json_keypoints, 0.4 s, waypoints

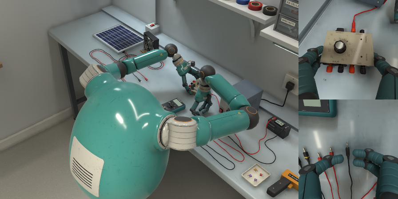R 440 -44 14, -11 1 -99, 99 -12 -11, 17, tips 0 -18 130, 12 17 130, -12 17 130. L 591 101 22, 14 -66 -74, -98 -20 -1, 103, tips 0 60 146, 12 -60 147, -12 -60 147. Base. Camera -608 -735 1147, 54 54 -65, 70 -72 -1
{"right": {"points": [452.1, -45.5, 133.3, 421.0, -42.0, 16.0, 458.0, -46.4, 12.0], "thumb": [0.0, -17.8, 129.6], "index": [11.5, 16.7, 130.5], "middle": [-11.5, 16.7, 130.4]}, "left": {"points": [573.8, 180.0, 110.5, 530.5, 88.5, 21.4, 651.0, 113.1, 22.4], "thumb": [0.0, 59.9, 146.0], "index": [11.5, -59.8, 146.7], "middle": [-11.5, -60.4, 146.5]}, "base": [0.0, 0.0, 0.000]}

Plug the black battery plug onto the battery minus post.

{"right": {"points": [451.3, -46.6, 116.5, 420.2, -43.1, -0.9, 458.0, -47.5, -4.8], "thumb": [0.0, -18.2, 129.5], "index": [11.5, 17.2, 130.4], "middle": [-11.5, 17.3, 130.4]}, "left": {"points": [574.2, 180.2, 109.4, 537.9, 90.0, 20.6, 644.0, 111.8, 21.1], "thumb": [0.0, 13.0, 140.8], "index": [11.5, -19.3, 144.1], "middle": [-11.5, -20.9, 144.9]}, "base": [-0.1, 0.1, 0.000]}
